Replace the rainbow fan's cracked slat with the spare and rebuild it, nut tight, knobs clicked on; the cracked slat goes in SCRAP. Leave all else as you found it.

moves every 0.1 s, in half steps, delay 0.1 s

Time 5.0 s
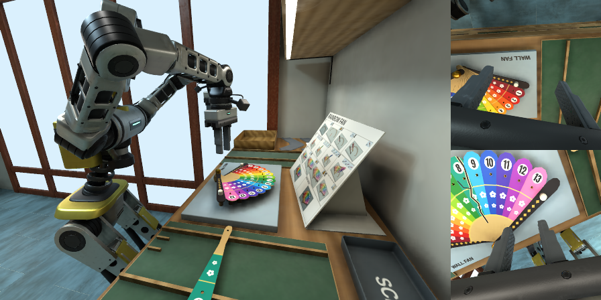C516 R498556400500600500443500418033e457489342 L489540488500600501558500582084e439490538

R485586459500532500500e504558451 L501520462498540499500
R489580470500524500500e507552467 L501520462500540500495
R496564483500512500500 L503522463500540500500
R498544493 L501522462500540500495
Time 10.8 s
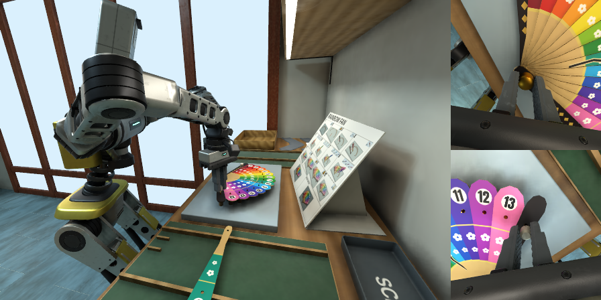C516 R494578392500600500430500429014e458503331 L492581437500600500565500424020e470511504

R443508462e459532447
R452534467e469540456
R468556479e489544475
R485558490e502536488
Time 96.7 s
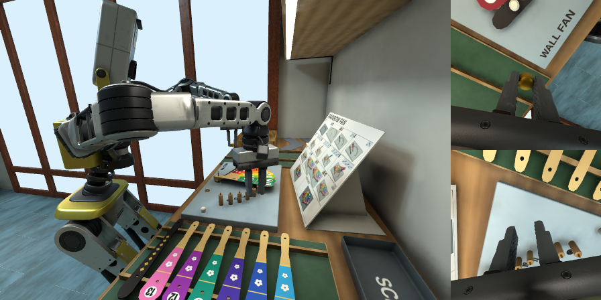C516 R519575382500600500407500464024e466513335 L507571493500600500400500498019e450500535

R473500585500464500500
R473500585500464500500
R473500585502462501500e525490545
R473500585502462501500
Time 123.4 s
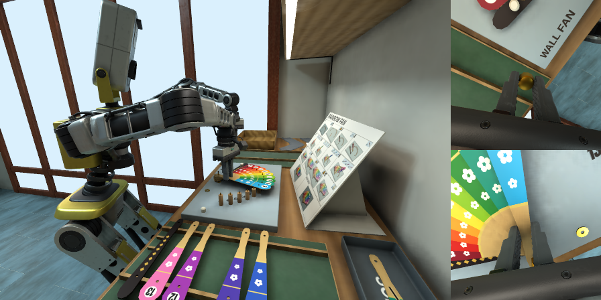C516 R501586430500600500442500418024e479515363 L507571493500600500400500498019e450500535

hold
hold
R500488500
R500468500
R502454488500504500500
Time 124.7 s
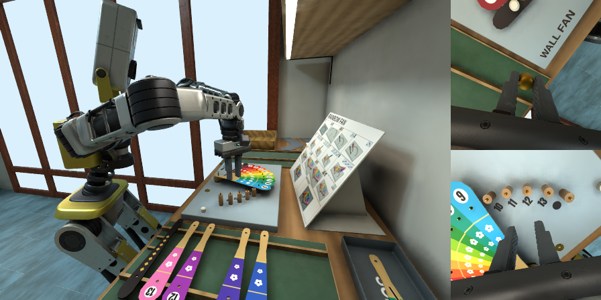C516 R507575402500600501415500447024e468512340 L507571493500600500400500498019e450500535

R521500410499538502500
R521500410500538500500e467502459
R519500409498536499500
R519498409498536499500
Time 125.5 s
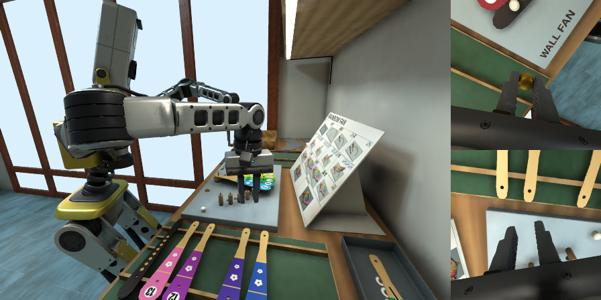C516 R516575363500600501400500499024e455516324 L507571493500600500400500498019e450500535

R518510420498536499500
R514524434498530499500
R511544449500520500500e497512495
R507552470
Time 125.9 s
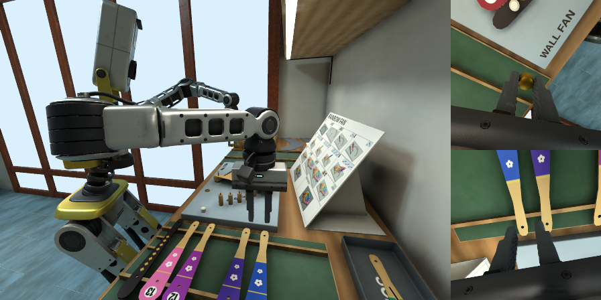C516 R520579348500600500403500523024e453519321 L507571493500600500400500498019e450500535

R504544485498502499500
R501528496
hold
hold
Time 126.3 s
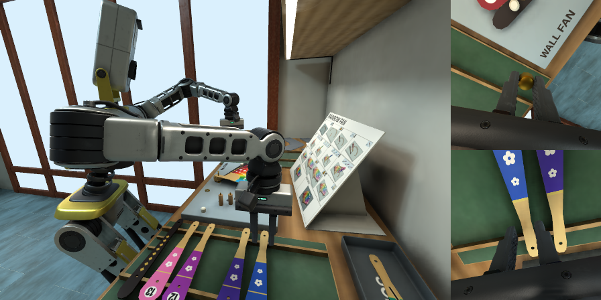C516 R520587345500600500403500525024e453520321 L507571493500600500400500498019e450500535

hold
R500514500
R500530500
R500530500
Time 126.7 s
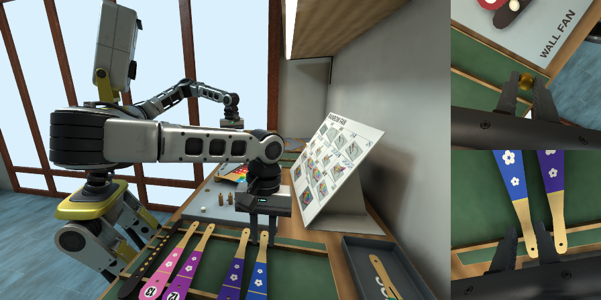C516 R520589345500600500403500525024e453522321 L507571493500600500400500498019e450500535

R502518501
R499508502
hold
R500500500
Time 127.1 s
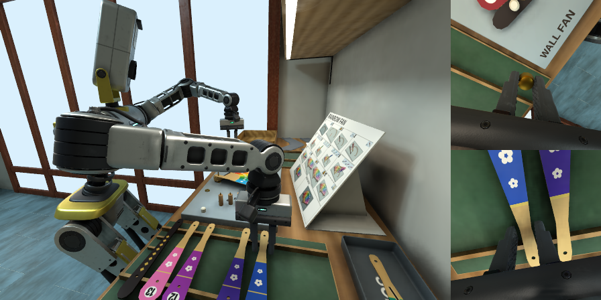C516 R520593345500600500403500525024e454522321 L507571493500600500400500498019e450500535

hold
R500500500500500500476
R500500500
hold
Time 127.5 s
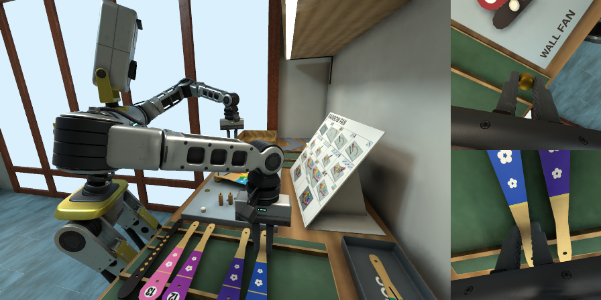C516 R520593345500600500403500525015e454522321 L507571493500600500400500498019e450500535

hold
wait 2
R500476500
R499450502
R497424513
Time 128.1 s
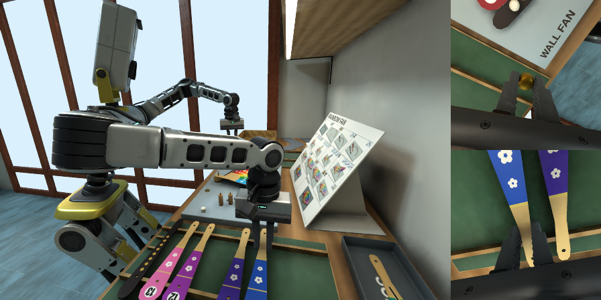C516 R520588345500600500403500525015e453521321 L507571493500600500400500498019e450500535

R494414526500498500500
R489430551500484500500e505470510
R482458574500468503500e513474516
R478482594500460503500e519480521
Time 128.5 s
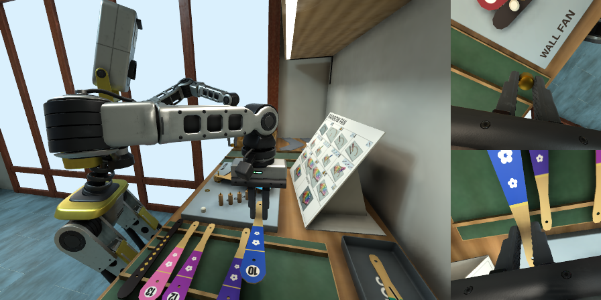C516 R518574355500600500401500513015e454515323 L507571493500600500400500498019e450500535

R473494606500460500500
R474498611500460500500
R474500611502462501500
R474502611502462501500
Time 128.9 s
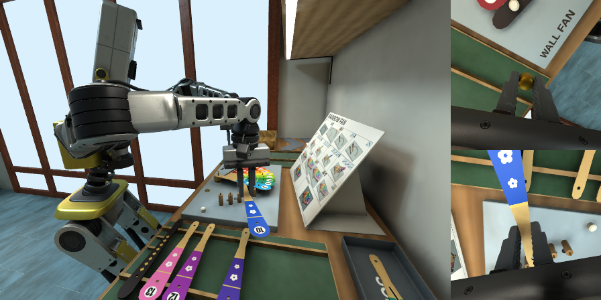C516 R512573378500600499401500484015e460513329 L507571493500600500400500498019e450500535

R472502613500460500500e538482551
R472500613500460500500
R474498611502460501500
R472500610502460501500
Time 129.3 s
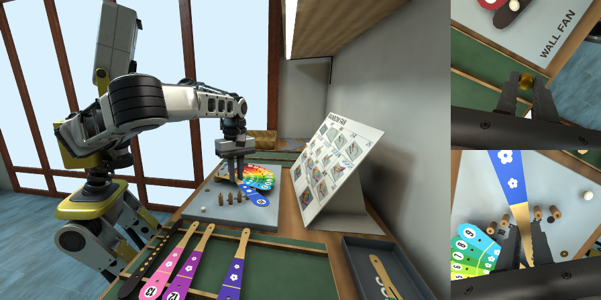C516 R506573402500600499410499456015e469510342 L507571493500600500400500498019e450500535

R474502609501462498500
R475504604501462498500e532492574
R478506594502466501500
R485518564502478501500
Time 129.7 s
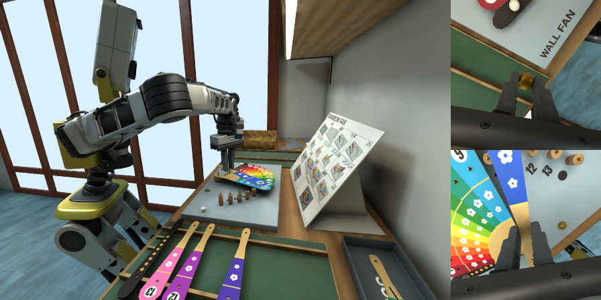C516 R501574424500600499426500433015e476508358 L507571493500600500400500498019e450500535

R493532533500490500500
R498532512501496498500
R500520503
R500510497
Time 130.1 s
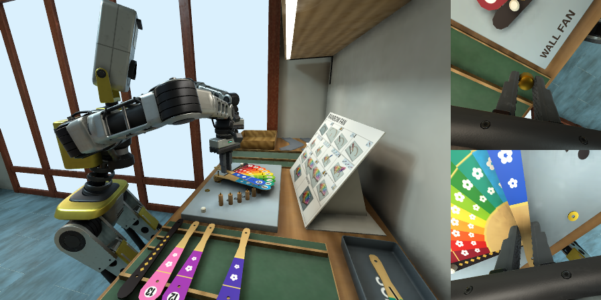C516 R500579429500600500429500429015e478511361 L507571493500600500400500498019e450500535

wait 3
R500500500
R500502500
R500506500
R500510500
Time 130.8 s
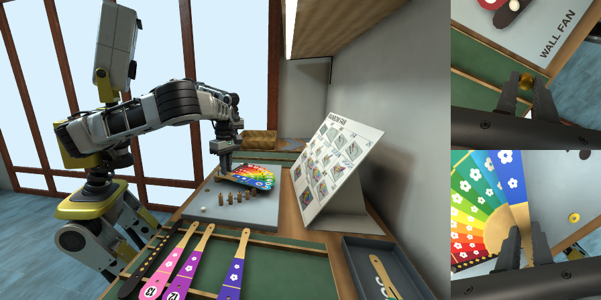C516 R500580428500600500429500430015e478512361 L507571493500600500400500498019e450500535

R500512500
R500512500
R500512500
R500512500
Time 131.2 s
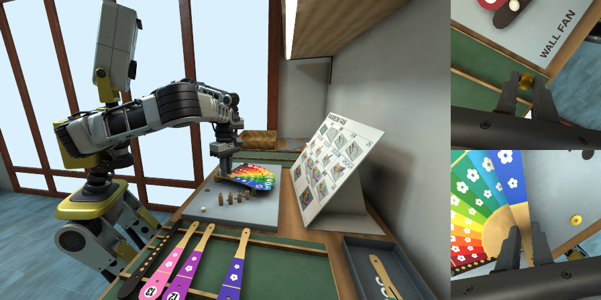C516 R500582428500600500429500429015e478513361 L507571493500600500400500498019e450500535

R500512500
R500510500
R500510500
hold
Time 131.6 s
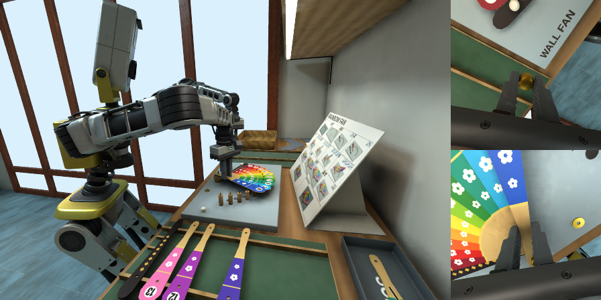C516 R500585428500600500429500429015e479514361 L507571493500600500400500498019e450500535

hold
hold
R500500500500500500510
R500500500500500500509
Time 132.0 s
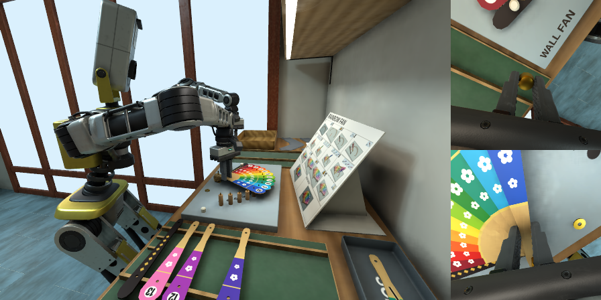C516 R500585428500600500429500429017e479514361 L507571493500600500400500498019e450500535

R500500500
hold
R500492500
R500472497
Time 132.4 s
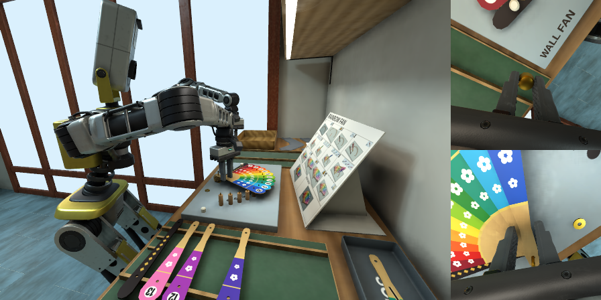C516 R500585428500600500429500429024e479514361 L507571493500600500400500498019e450500535

R502454488500504500500
R505454463500514500500
R507466436499524502500
R511482410499534502500e467486430
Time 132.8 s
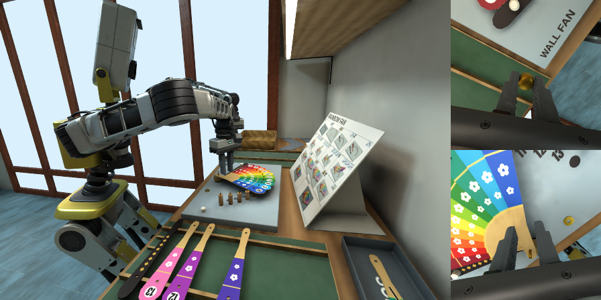C516 R501576421500600500423500437024e475510354 L507571493500600500400500498019e450500535

R511494397500538500500
R511498394500540500500
R511500394500540500500
R512500393499540502500
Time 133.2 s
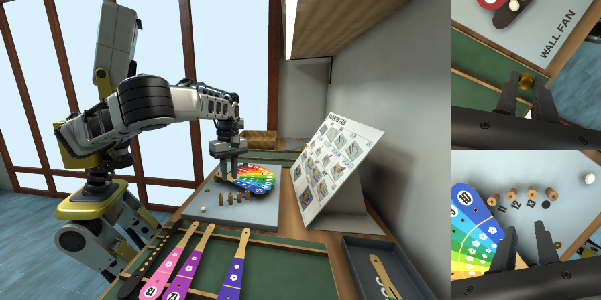C516 R503575399500600500408500461024e466511337 L507571493500600500400500498019e450500535

R512500393497538500500
R512500393498538499500e450508445
R511500394500540500500e449508449
R511500394500540500500
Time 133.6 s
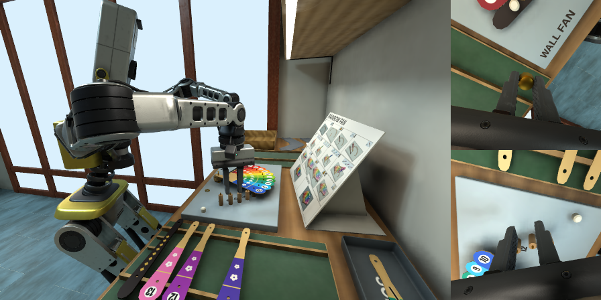C516 R506575376500600500401500490024e455513325 L507571493500600500400500498019e450500535

R513502395497540500500
R513506398497540500500
R512514408500536500500
R508536428500526500500
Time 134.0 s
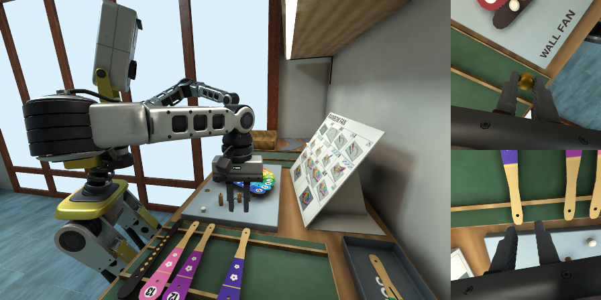C516 R509577355500600500402500518024e447518317 L507571493500600500400500498019e450500535

R504552451500516500500
R502550476
R501536493
R500518500498500499500
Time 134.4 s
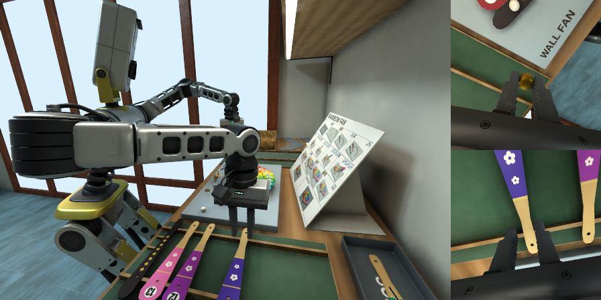C516 R509586348500600500403500525024e445521316 L507571493500600500400500498019e450500535

R500506500
hold
hold
R500516500e503494503
R500530500e507502504
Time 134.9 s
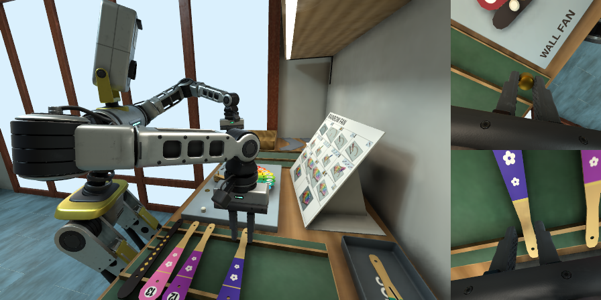C516 R509587348500600500403500526024e446521316 L507571493500600500400500498019e450500535

R500528500e506506502
R500518500
hold
R500502500
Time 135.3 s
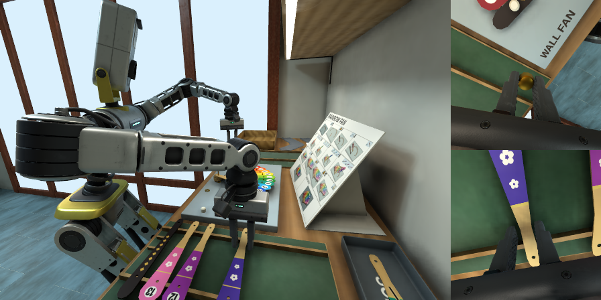C516 R509592348500600500403500526024e446522316 L507571493500600500400500498019e450500535

R500502500500500500476
hold
hold
hold
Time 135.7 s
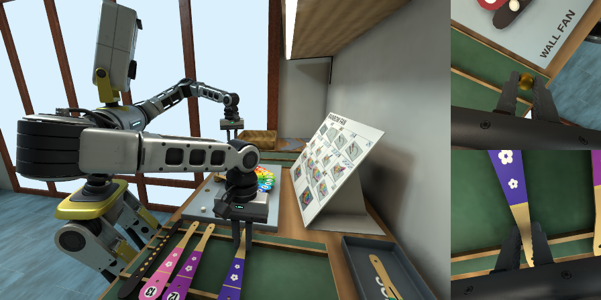C516 R509593348500600500403500526015e446522316 L507571493500600500400500498019e450500535

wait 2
R500478500
R499454502
R498428509
R498418521500498500500
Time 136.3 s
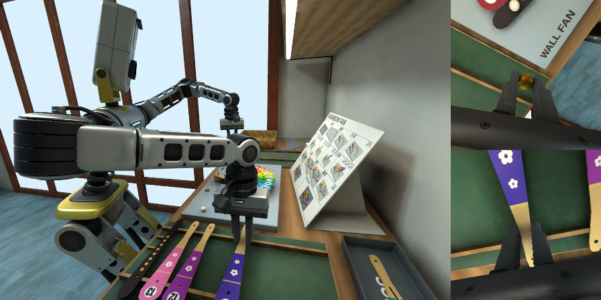C516 R509586348500600500403500526015e445520316 L507571493500600500400500498019e450500535

R495430546499486502500
R490452570499474502500
R489476590500468500500e531474526
R487492602502468501500e538476532
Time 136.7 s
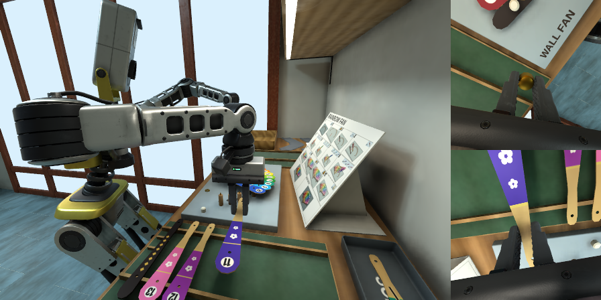C516 R508573359500600499401500513015e449515320 L507571493500600500400500498019e450500535

R486498606502468501500e545478540
R485502608500466500500e546482544
R485500608500466500500e548482551
R485500608502466501500e549484557
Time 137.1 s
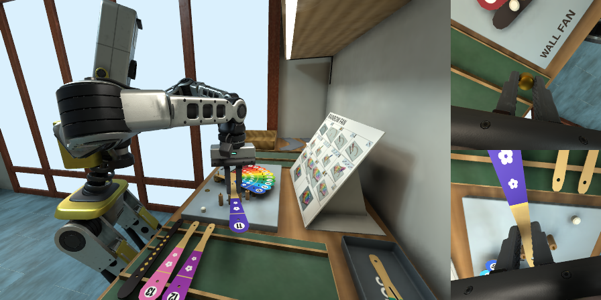C516 R505573382500600499401500488015e459511329 L507571493500600500400500498019e450500535

R486500606502466501500e548486561
R486500606501466498500e547488568
R486500606501466498500e544490572
R486502606502466501500e542494577
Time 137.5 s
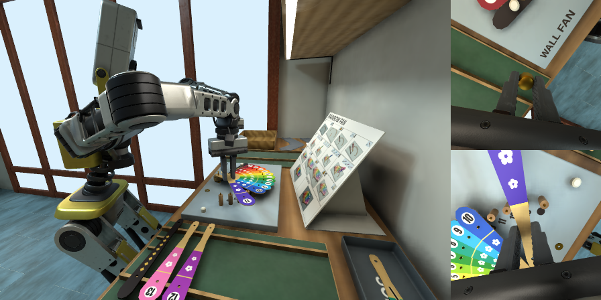C516 R501573405500600499407500464015e470508344 L507571493500600500400500498019e450500535

R487504599502468501500
R489508587500472500500
R492520559501482498500
R495532530501492498500
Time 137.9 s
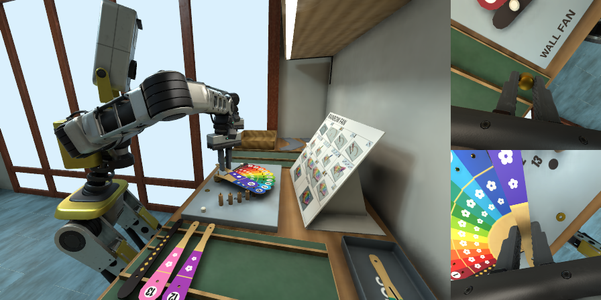C516 R499574425500600499417499444015e476508359 L507571493500600500400500498019e450500535

R498530509
R499520502
R500510500
hold
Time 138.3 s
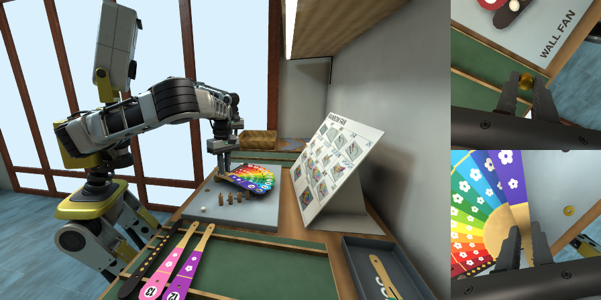C516 R498580427500600500418500443015e477511360 L507571493500600500400500498019e450500535

hold
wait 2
R503502500
R503506500
R500508500
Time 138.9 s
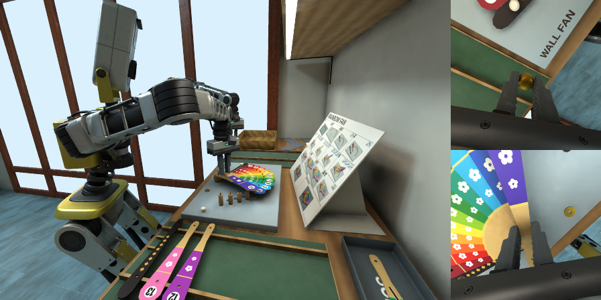C516 R499580427500600500418500443015e477511360 L507571493500600500400500498019e450500535

R499510502
R500510500
R500512500
R500512500
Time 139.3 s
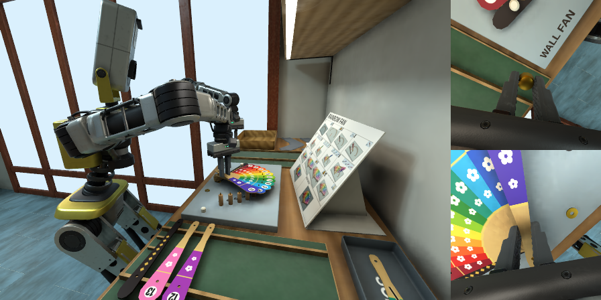C516 R499582427500600500418500443015e478512360 L507571493500600500400500498019e450500535

R498512499
R500510500
R500508500
R500504500
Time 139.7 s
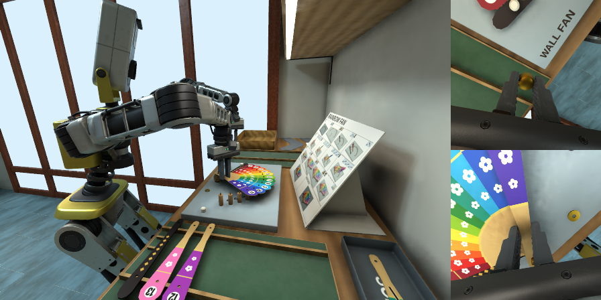C516 R499585427500600500418500443015e478513360 L507571493500600500400500498019e450500535

hold
hold
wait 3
R500500500500500500510
R500500500500500500509
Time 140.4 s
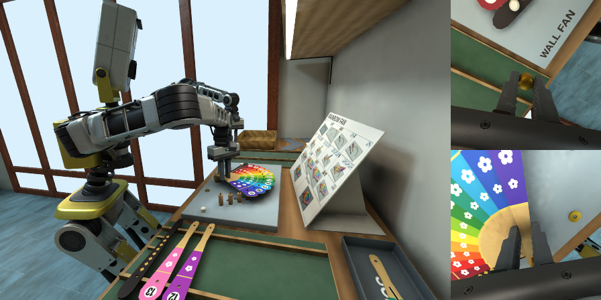C516 R498585427500600500418500443015e478513360 L507571493500600500400500498019e450500535

hold
hold
R500498500
R500480500
R500458494
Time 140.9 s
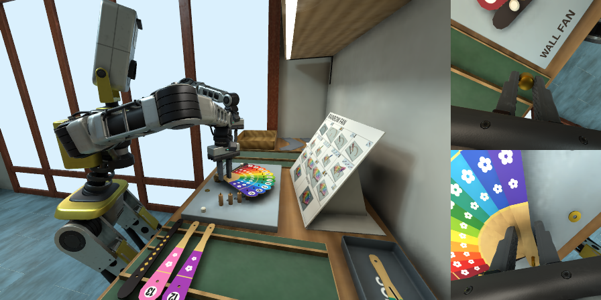C516 R498584427500600500418500443024e478513360 L507571493500600500400500498019e450500535

R494454466500510500500e482472469
R489462436500522500500e469474440
R485478409500532500500e459486418
R483492394499536502500e451500406
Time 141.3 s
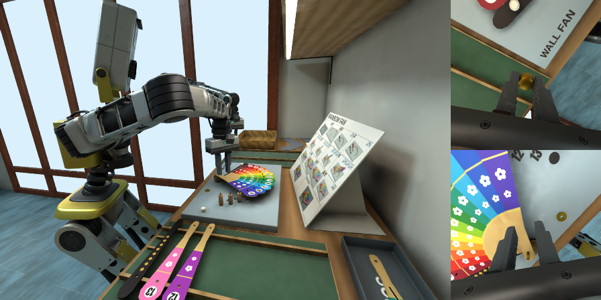C516 R497576418501600500412500452024e472508348 L507571493500600500400500498019e450500535

R482500388499538502500e444506405
R482500388500538500500e437512410
R482500388500538500500e430518415
R481500387499538502500e424522420
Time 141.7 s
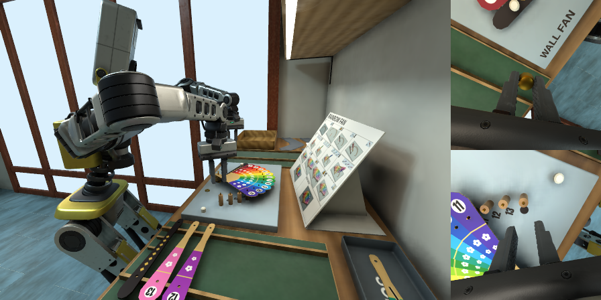C516 R493575394500600500402500478024e458511328 L507571493500600500400500498019e450500535

R481500387499538502500e420528427
R482500388499538502500e418536433
R482504391500538500500e417536446
R483510396498538499500
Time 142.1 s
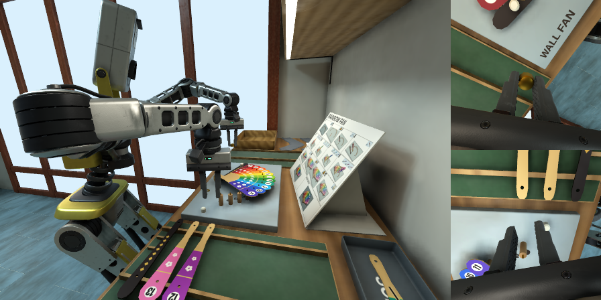C516 R489575370500600501400500506024e440518314 L507571493500600500400500498019e450500535

R486530417497528500500
R491550443499518502500
R497552469
R499542486
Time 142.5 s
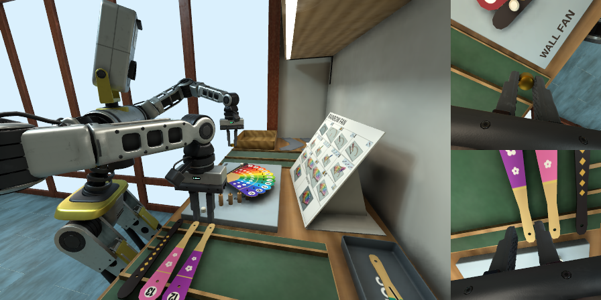C516 R487583355500600501403499525024e431525309 L507571493500600500400500498019e450500535

R500524497498500499500
hold
hold
hold
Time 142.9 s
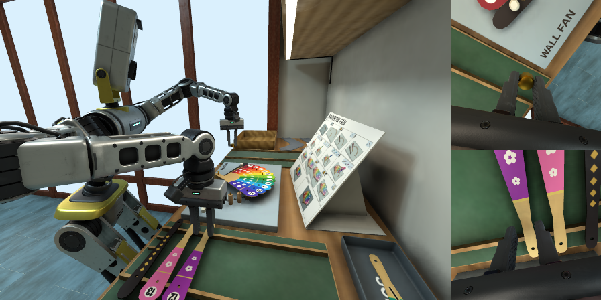C516 R487587354500600500403500525024e431526309 L507571493500600500400500498019e450500535

R500516500
R500530500500502500500
R500528500
R500518500
